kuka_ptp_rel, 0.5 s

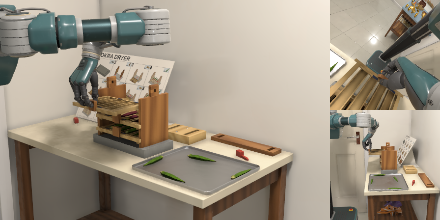R joints 93 39 -99 120 110 -91 -104, 358 -86 967, 25 -3 -97, -97 -7 -25, 7, tips 15 36 126, 21 59 125, 2 57 123, -10 40 66, -21 39 59. Torso joints 708. Base. Camera -656 -1294 1342, 72 64 -25, 66 -75 0

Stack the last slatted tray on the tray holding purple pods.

PTP_REL {A1 0.23, A2 -4.05, A3 -0.77, A4 -15.34, A5 -0.02, A6 -3.04, A7 -11.00}
GRIP(0.0)
SET_torso({t1 -1.5})
